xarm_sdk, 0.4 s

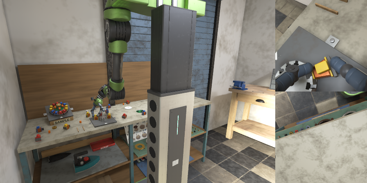R 267 -481 252, 0 0 -100, 25 97 0, 126, tips 0 -75 146, 12 74 147, -12 74 147. L 441 297 55, -57 41 -71, 78 53 -33, 65, tips 0 22 146, 12 -104 128, -12 -18 144. Base. Camera -714 556 519, 84 -48 -23, -50 -87 -1
right.set_servo_cartesian([267.5, -480.6, 251.9, 179.9, 0.0, 165.8])
right.set_gripper_position(850)
right.move_thumb(0.0, -74.9, 145.6)
right.move_index(11.5, 73.7, 146.7)
right.move_middle(-11.5, 73.7, 146.7)
left.set_servo_cartesian([440.8, 296.9, 55.5, -155.3, -38.4, 108.2])
left.set_gripper_position(440)
left.move_thumb(0.0, 21.5, 145.7)
left.move_index(11.5, -103.7, 128.0)
left.move_middle(-11.5, -18.0, 144.0)
base.move(0.0, 0.0, 0.0)

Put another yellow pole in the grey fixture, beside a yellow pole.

right.set_servo_cartesian([267.5, -480.4, 252.0, 179.9, 0.1, 165.8])
right.move_index(11.5, 73.6, 146.7)
right.move_middle(-11.5, 73.6, 146.7)
left.set_servo_cartesian([440.3, 298.7, 80.9, -155.5, -37.8, 109.8])
left.set_gripper_position(443)
left.move_thumb(0.0, 21.5, 145.9)
left.move_index(11.5, -102.9, 128.6)
left.move_middle(-11.5, -20.7, 146.4)
